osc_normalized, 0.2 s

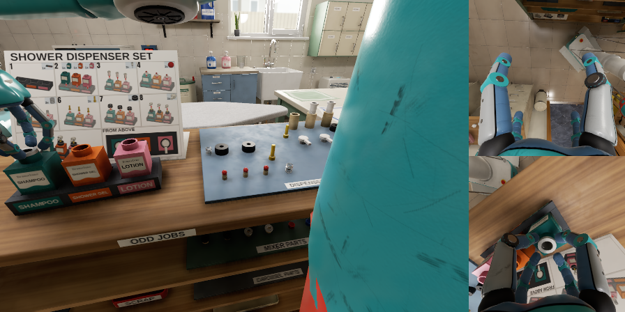R 604 -127 120, 0 0 -100, 86 -52 0, 36, tips 0 -25 123, 26 0 123, 0 24 123, -23 0 123. L 436 285 323, 0 0 -100, 0 -100 0, 126, tips 0 73 123, 73 0 123, 0 -73 123, -73 0 123. Base. Head -58 31. Camera 124 -76 279, 45 -73 -52, -85 -53 0

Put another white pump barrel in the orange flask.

[-0.033, -0.053, 0.145, 0.000, 0.000, 0.000, 0.32, 0.000, 0.000, 0.000, 0.000, 0.000, 0.000, 0.000, 0.000, 0.000, 0.000, 0.000, 0.000, 0.000, 0.000, 0.000, 0.000, 0.000, 0.000, -1.00, 0.000, 0.000, 0.000, 0.000, 0.000, 0.000, 0.000, 0.000, 0.000, 0.000, 0.000, 0.000, 0.000, 0.000, 0.000, 0.000, 0.000]
